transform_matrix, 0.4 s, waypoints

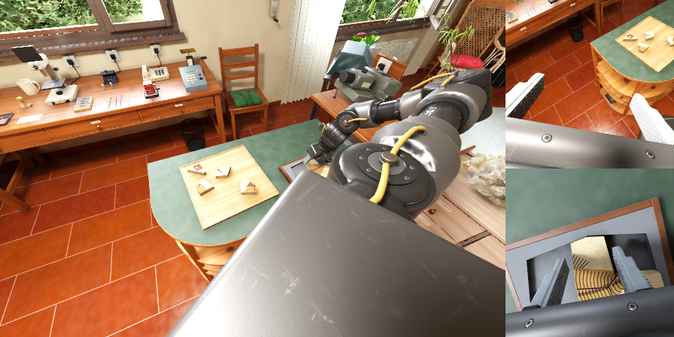R 262 -703 59, 29 -16 -94, -49 -87 -1, 57. L 555 238 483, 45 -67 -60, -89 -34 -30, 110. Base. Head -52 49. Camera 98 -62 693, 40 -52 -75, -79 -62 0
right matrix: 0.822 -0.488 0.293 0.262 -0.463 -0.873 -0.156 -0.703 0.332 -0.007 -0.943 0.059; gripper: 0.057
left matrix: 0.001 -0.893 0.450 0.555 -0.666 -0.336 -0.666 0.238 0.746 -0.298 -0.595 0.483; gripper: 0.110
base: 0.000 0.000 0.000
head: -0.905 0.855

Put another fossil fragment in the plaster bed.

right matrix: 0.841 -0.462 0.281 0.294 -0.429 -0.886 -0.173 -0.656 0.329 0.024 -0.944 0.096
left matrix: 0.001 -0.893 0.450 0.554 -0.666 -0.337 -0.666 0.238 0.746 -0.299 -0.595 0.483
head: -0.903 0.854
